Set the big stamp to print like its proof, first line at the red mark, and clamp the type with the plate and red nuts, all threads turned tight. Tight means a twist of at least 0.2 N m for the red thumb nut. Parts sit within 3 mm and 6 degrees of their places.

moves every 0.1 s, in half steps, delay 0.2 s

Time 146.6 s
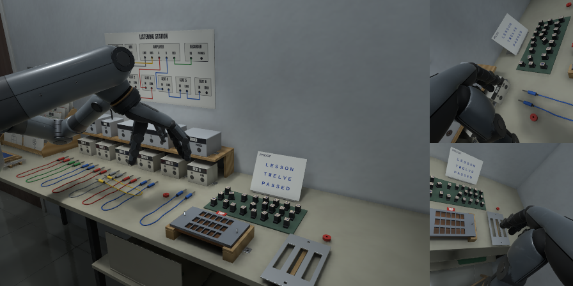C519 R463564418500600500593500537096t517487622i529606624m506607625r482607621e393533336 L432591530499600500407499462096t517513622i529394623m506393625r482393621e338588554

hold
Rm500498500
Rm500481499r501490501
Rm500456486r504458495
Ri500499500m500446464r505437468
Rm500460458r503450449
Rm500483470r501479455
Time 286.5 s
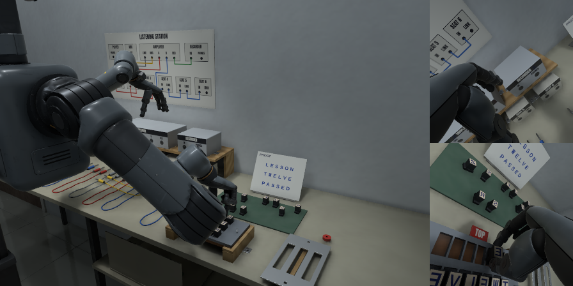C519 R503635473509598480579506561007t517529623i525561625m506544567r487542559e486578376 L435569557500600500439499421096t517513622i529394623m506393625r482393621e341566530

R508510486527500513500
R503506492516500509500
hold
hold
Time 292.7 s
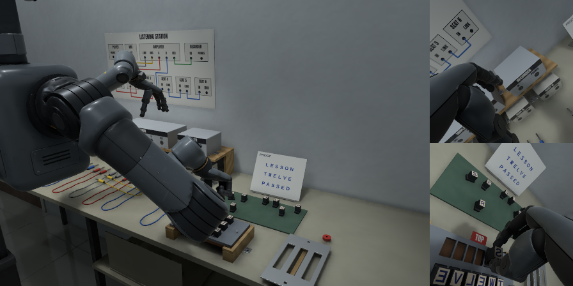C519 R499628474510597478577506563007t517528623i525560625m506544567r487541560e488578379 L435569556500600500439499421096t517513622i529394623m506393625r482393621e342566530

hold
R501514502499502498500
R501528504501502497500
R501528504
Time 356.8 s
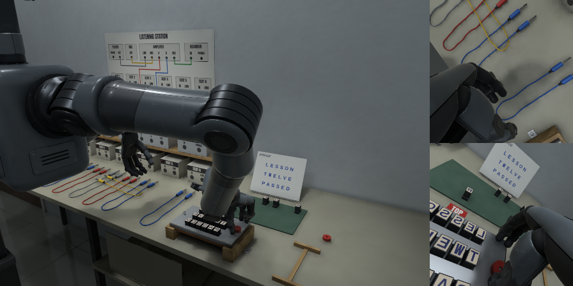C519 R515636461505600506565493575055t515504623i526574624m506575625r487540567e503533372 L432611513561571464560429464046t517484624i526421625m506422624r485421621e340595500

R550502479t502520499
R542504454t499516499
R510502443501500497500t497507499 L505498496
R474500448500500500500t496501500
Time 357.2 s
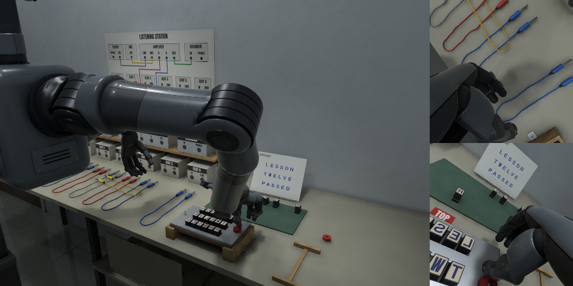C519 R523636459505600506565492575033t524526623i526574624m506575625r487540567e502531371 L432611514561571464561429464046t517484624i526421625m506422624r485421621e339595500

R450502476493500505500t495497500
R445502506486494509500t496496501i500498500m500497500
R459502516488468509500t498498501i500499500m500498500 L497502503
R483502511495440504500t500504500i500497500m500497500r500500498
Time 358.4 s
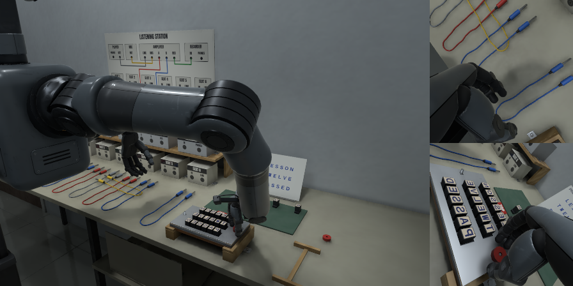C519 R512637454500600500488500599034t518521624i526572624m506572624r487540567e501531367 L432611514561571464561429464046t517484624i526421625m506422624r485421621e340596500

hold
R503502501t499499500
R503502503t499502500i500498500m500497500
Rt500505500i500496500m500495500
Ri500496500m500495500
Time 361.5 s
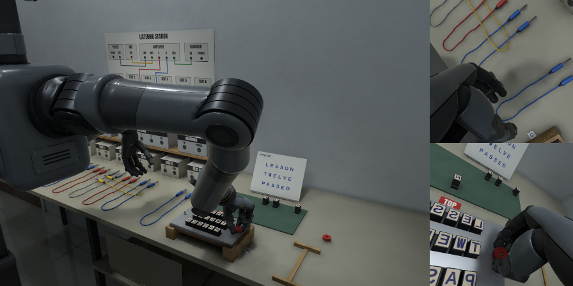C519 R512637454500600500579500561015t514530623i525560623m506563625r486543556e502530371 L432611514561571464561429464046t517484624i526421625m506422624r485421621e340596500

R506500498500540500500
R506500498500544500500e509510522
R505500496500542500500
R505500496499536498500
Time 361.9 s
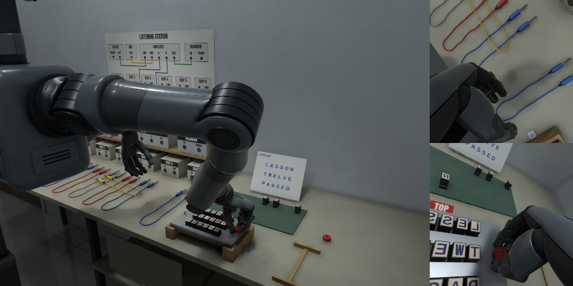C519 R512637454499600500591501542015t515530623i525560624m506563624r486543556e504533375 L432611514561571464561429464046t517484624i526421625m506422624r485421621e340596500

R505500496499522498500
hold
hold
hold
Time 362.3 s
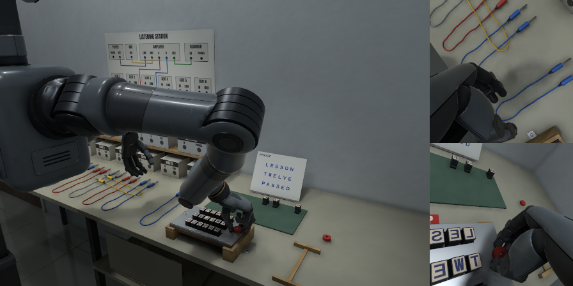C519 R513637454500600500597500523015t516530623i525560624m506562624r486543556e504535377 L432611514561571464561429464046t517484624i526421625m506422624r485421621e340596500

R506500498500516500500
R506500498500530500500
R506500498500540500500
R506502498500544500500
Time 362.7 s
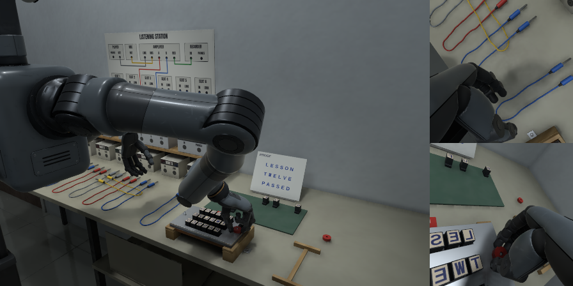C519 R513637454500600500599500513015t516530623i525560624m506562624r486543556e505536379 L432611514561571464561429464046t517484624i526421625m506422624r485421621e340596500

R506500498500542500500
R503500497499536498500
R503500497499522498500
hold
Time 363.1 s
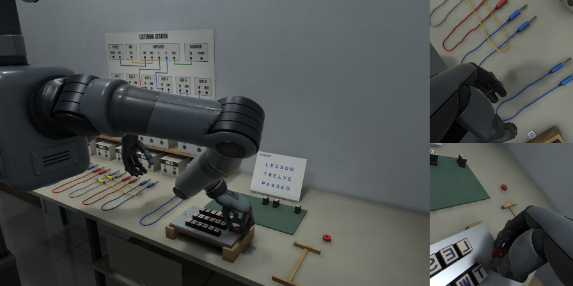C519 R513637454500600500599500485015t515530623i525560624m506563624r486543556e506540384 L432611514561571464561429464046t517484624i526421625m506422624r485421621e340596500

hold
R503500497t508522493i499493497m500488495
R504500499t502507498i500497499m500496498
R504492500t499500500i500501500m500501500
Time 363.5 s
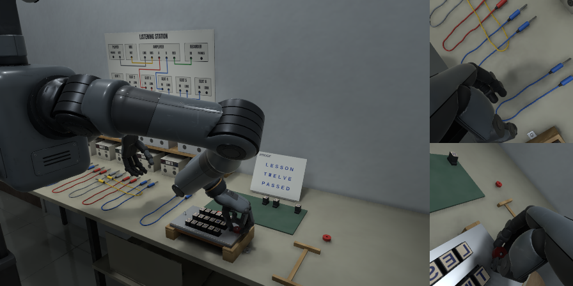C519 R513637454500600500598500482016t515529623i525560624m506563624r486543556e506540384 L432611514561571464561429464046t517484624i526421625m506422624r485421621e340596500

R504484499500498500500t499500500
R502484499500476500500t500500499i500501500m500501500e499476485
R500490500500450500500t500500499i500501500m500502500e496468472
R498496501500430500500t501496500i500505500m500505500r500500501
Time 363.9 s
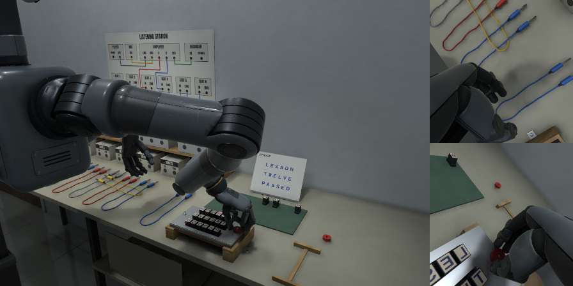C519 R513635454500600500599500489019t514527623i525561624m506564624r486543556e506538383 L433611514561571463561429464046t517484624i526421625m506422624r485421621e340596500

R498500501501418502500t501494501i501508501m500507500r500499505
R498502501501412502500t502496501i501508501
R498500501502410499500r500499505
R497504499502410499500r500499505
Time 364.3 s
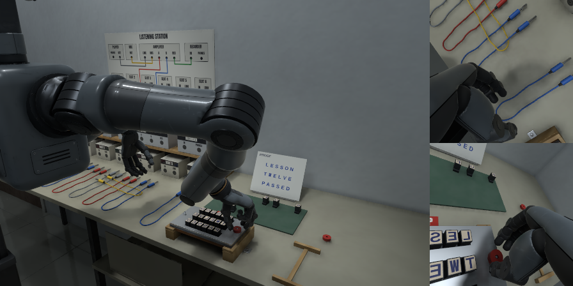C519 R513634454500600499590500544031t515522624i526569625m506571624r487542560e503531373 L433611514561571463561429464046t517484624i526421625m506422624r485421621e340595500

R497508499501412502500i500501500r500499505
R497510499501422502500
R499512498501436502500
R499510498501462502500
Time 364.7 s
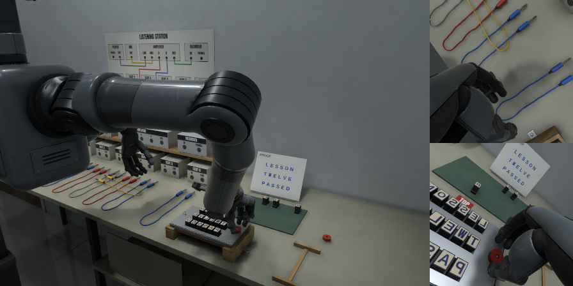C519 R513635454501600500546500589033t516522624i526571625m506571625r487541566e501527367 L433611514561571464561429464046t517484624i526421625m506422624r485421621e340595500

hold
hold
Rt501500500
hold
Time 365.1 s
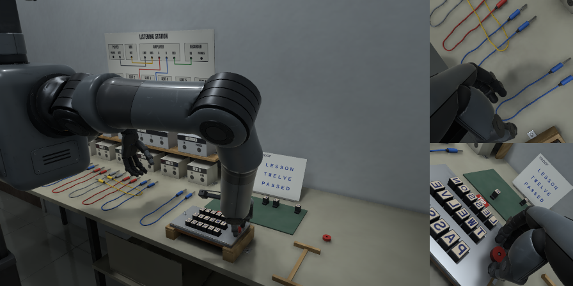C519 R513637454500600500531500595033t516522624i526571625m506571625r487541566e500527367 L433611514561571464561429464046t517484624i526421625m506422624r485421621e340595500

hold
Rt501504500i500497500m500497500
R497502499t501506500i500495500m500495500
Ri500495500m500495500
Rt500506500i500495500m500495500
R501502502t500505500i500495500m500495500
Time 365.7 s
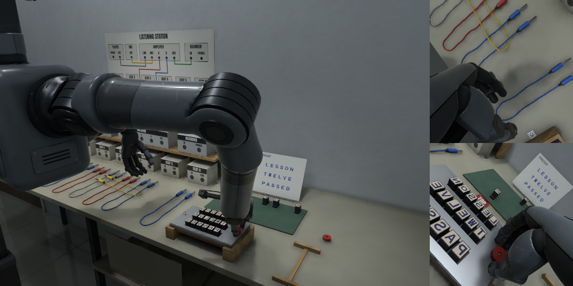C519 R512637453500600500531500595027t516525624i525568625m506568625r487541566e500527367 L432611514561571464561429464046t517484624i526421625m506422624r485421621e340595500

Rt500506500i500495500m500495500
Rt500501499m500495500
Rt501508498i500497499m500498499
Rt502519494i499492497m500494496r500500498
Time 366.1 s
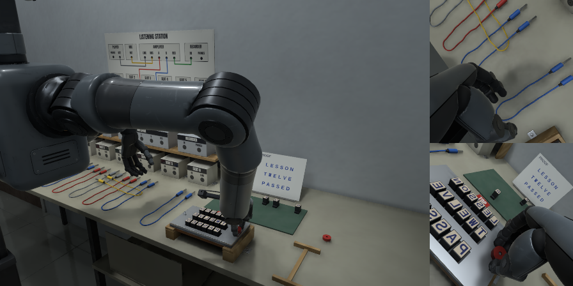C519 R512636453500600500531500595020t516527625i525563625m506563625r487541566e500527367 L432611514561571464561429464046t517484624i526421625m506422624r485421621e340595500

Rt503530490i499488496m500490495r500500497
R501502502500502500500t504531488i499487495m500488494
R501500504500518500500t504530489i499486495m500488495r500500497
R501500504499536498500t505529489r500500497e504496509
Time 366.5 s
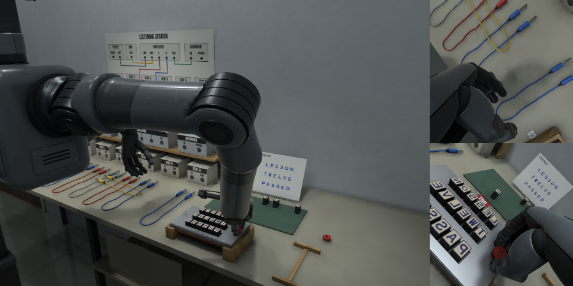C519 R512637453500600500531500595017t516529623i525562625m506562624r487541564e500527367 L432611513561571464561429464046t517484624i526421625m506422624r485421621e340595500

R501500504499550498500
R503500503500558500500t508529489r500500497
R504500500500556500500
R506500498499546498500i499490496m500486494r500501497
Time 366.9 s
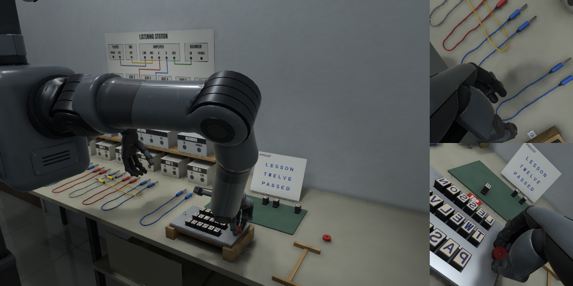C519 R512637454500600500556501583016t513529623i525560624m506563624r487541561e501528369 L432611514561571464561429464046t517484624i526421625m506422624r485421621e340596500

R506500498499528498500
hold
Rt508529489i499492497m500484493r500501499
R507500495 L502500499
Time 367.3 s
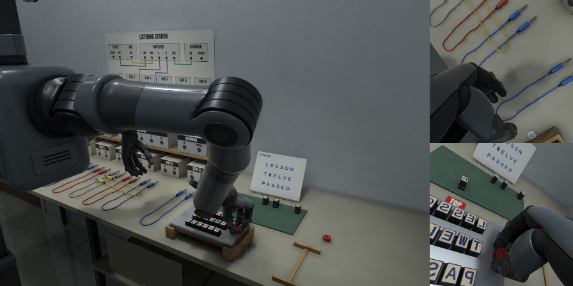C519 R512637454500600500576500565015t513529623i525558623m506564625r487542557e502530371 L432611514561571464561429464046t517484624i526421625m506422624r485421621e340596500

R507500495500506500500
R507500495500518500500
R509500495499530498500t509529489
R509500495499540498500
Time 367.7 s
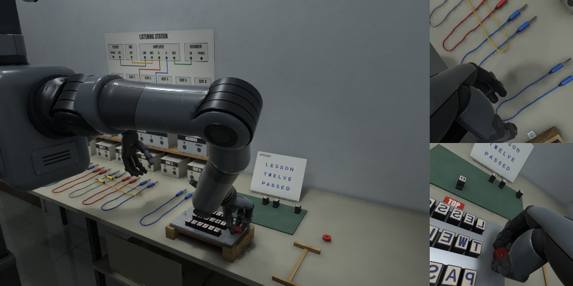C519 R512637454499600500579500562015t513530623i525558623m506564625r486543557e502530371 L432611514561571464561429464046t517484624i526421625m506422624r485421621e340596500

R509500495500544500500e509512522
R508500493500542500500
R508500493499538498500t512529489
R508500493497524499500
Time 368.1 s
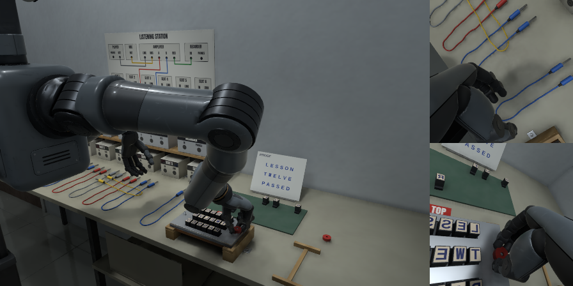C519 R512637454499600501593500538015t512530623i525559624m506563625r486543557e504533375 L433611514561570464561429464046t517484624i526421625m506422624r485421621e340596500

hold
hold
R506500493t510523493i499493498m500488495
R505498496t503508498i500498499m500496498
R506492498t500499500i500501500m500501500
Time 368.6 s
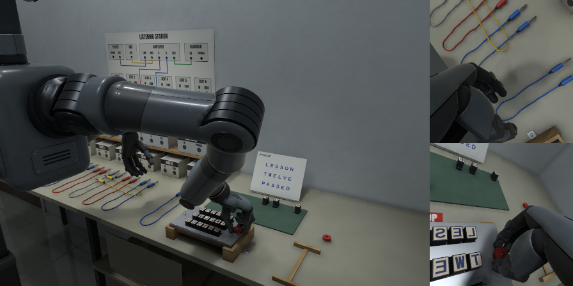C519 R512637454500600500596500529016t513529623i525559624m506564625r486543557e504534376 L433611514561571464561429464046t517484624i526421625m506422624r485421621e340596500

R505484496500500500500m500499500
R505484496502482499500t501500500m500500499
R501488497502458499500t501500500i500500499m500502500
R497496499500438500500t500496500i500504500m500506500
R498500501500428500500t502493500i501509501m500507500r500499505
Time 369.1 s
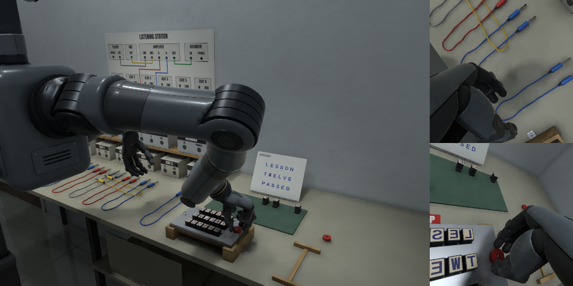C519 R513634454500600500592500538019t513527623i525561624m506564624r486543557e503531372 L433611514561571463561429464046t517484624i526421625m506422624r485421621e340596500

R499504503500424500500t503495500i501509501 L498500501
R498508501500424500500t503498500r500499505 L498500501
R499510498500432500500i500503500r500499505
R499512498501444502500r500499505
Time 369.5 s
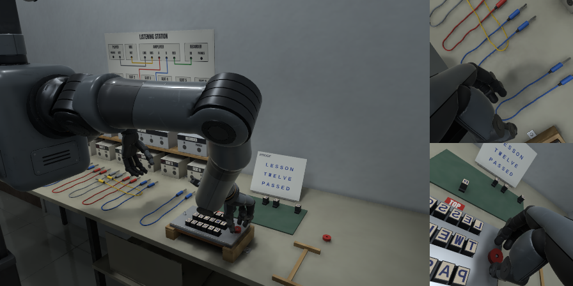C519 R513635454500600500560500580032t515521623i526570624m506571624r487542561e501527367 L433611514561571463561429464046t517484624i526421625m506422624r485421621e340596500

R501508497501468502500
hold
L500500500
hold
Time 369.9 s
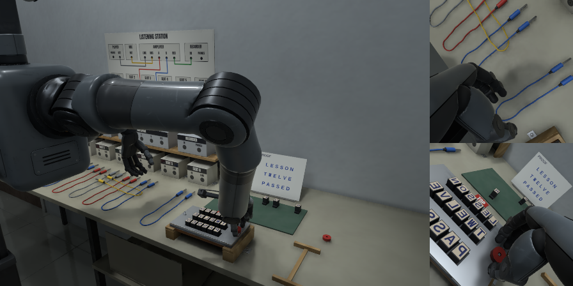C519 R513637453500600500531500595033t516522623i526571624m506572624r487540566e500527367 L433611514561571464561429464046t517484624i526421625m506422624r485421621e340596500

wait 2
R498500501
R498498501
R498498501
hold
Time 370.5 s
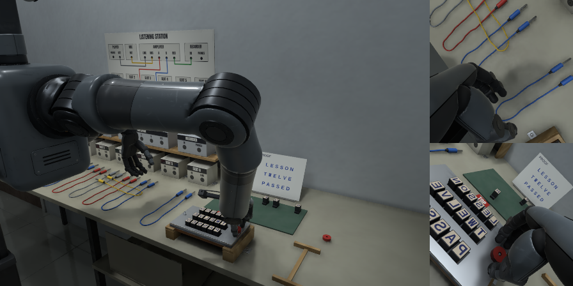C519 R512636454500600500531500595034t516521623i526571624m506572624r487540567e500527367 L433611514561571464561429464046t517484624i526421625m506422624r485421621e340596500

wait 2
R500502500t500503500i500498500m500498500
Rt500505500i500496500m500495500
R499500498i500496500
Rt500505500i500496500m500495500
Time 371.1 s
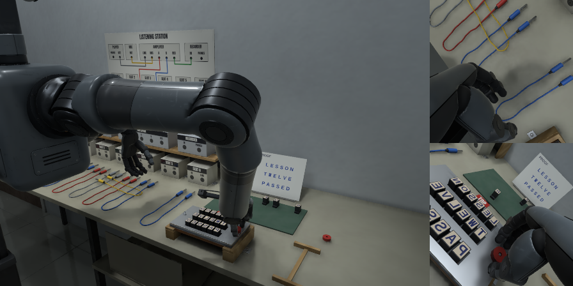C519 R512637454500600500531500595029t516524624i526570624m506569624r487540567e500528367 L433611514561571464561429464046t517484624i526421625m506422624r485421621e340596500

Rt500504500i500496500m500495500
Rt500499500i500496500m500495500
Ri500496500m500495500
Ri500495500m500501500
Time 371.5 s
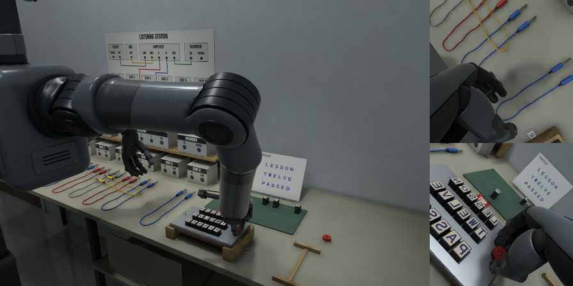C519 R512637453500600500531500595021t516527624i525565625m506563625r487540567e500527367 L433611514561571464561429464046t517484624i526421625m506422624r485421621e340596500

Rt501506499i500498500m500498499
Rt502515496i500495498m500494497r500500497
R500500500500502500500t502516496i500494497m500493497
R500500500500518500500t502517495i499492497m500492497r500500497e502496506
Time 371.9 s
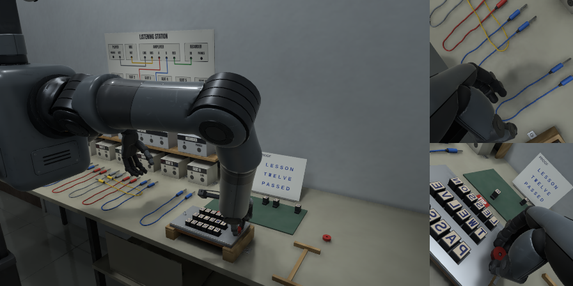C519 R512637453500600500531500595018t517528623i525563625m506562624r487540566e500527367 L433611514561571464561429464046t517484624i526421625m506422624r485421621e340596500

R501500502500536500500t502520494i499491497m500491496r500500497
R503498501500550500500t503521494i499490497m500490496r500500497
R503498501499558498500t505525492i499489496m500489495r500500497 L500500500
R503500501499554498500t507528490i499488495m500488494r500500497
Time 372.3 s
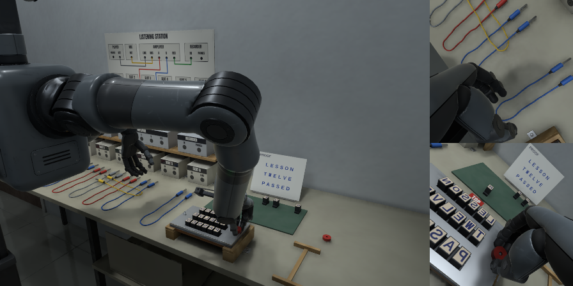C519 R512637453499600500552500585017t514528623i525562624m506561624r487541562e501527368 L432611514561571464561429464046t517484624i526421625m506422624r485421621e340596500

R502500499500544500500t509531488i499487495m500486493
R502498499500526500500i499488496r500501498
Rt511531488i499489496r500501498
Rt512531488
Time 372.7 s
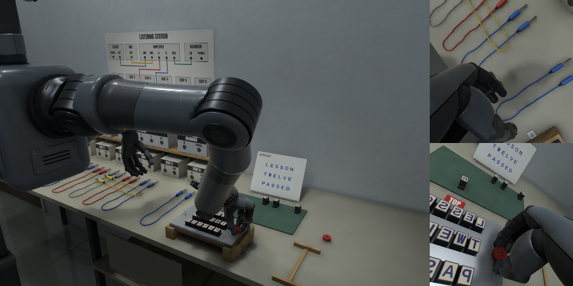C519 R512637454500600500576500565016t511529623i525560623m506562624r487541558e502530370 L432611514561571464561429464046t517484624i526421625m506422624r485421621e340596500

hold
R502500499499504498500m500484493r500501499
R504500499499516498500e505500509
R506498498500528500500
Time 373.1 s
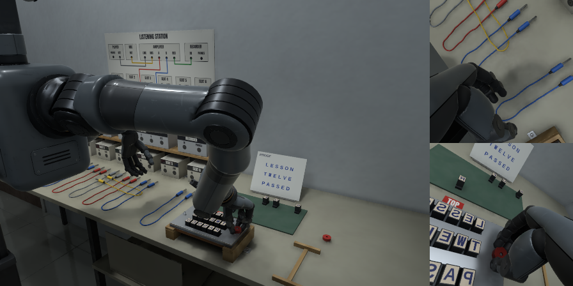C519 R512637454500600500577500564015t516529623i525560623m506563624r487542557e502530370 L432611514561571464561429464046t517484624i526421625m506422624r485421621e340596500

R506500498500538500500
R505500496500544500500
R505500496500542500500
R505500496500536500500
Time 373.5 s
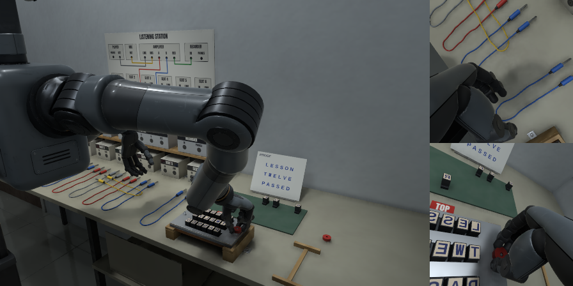C519 R512637454500600500590500543015t514529623i525559623m506563624r486542556e503533373 L432611514561571464561429464046t517484624i526421625m506422624r485421621e340596500

R504500494499522498500
hold
Rt512530488m500482491
hold
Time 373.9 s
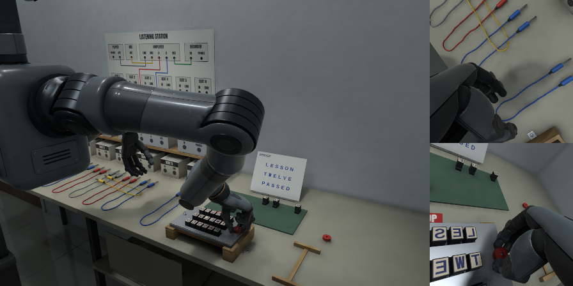C519 R512637454500600500596500529015t512530623i525559623m506563625r486542556e504535376 L432611514561571464561429464046t517484624i526421625m506422624r485421621e340596500

R506500493498506501500
R506500493498516501500
R506500493500530500500t514530488i499491497
R505500492500540500500e506510521
R505500492498546501500e507512529
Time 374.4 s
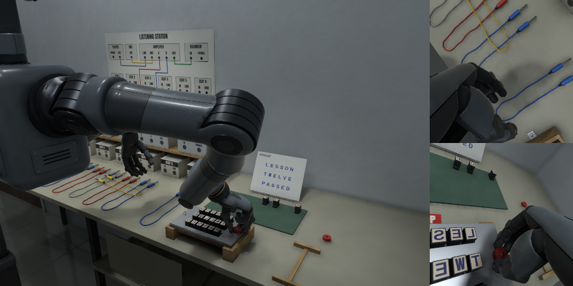C519 R512637454500600500597500523015t512530623i525559623m506563625r486542556e504536377 L432611514561571464561429464046t517484624i526421625m506422624r485421621e340596500

R505500490498544501500e505514524
R501500487497538499500t504528488i499490497m500479490e503512520
R499500485497522499500t496522490i499491496m500482492
R497500482498510501500
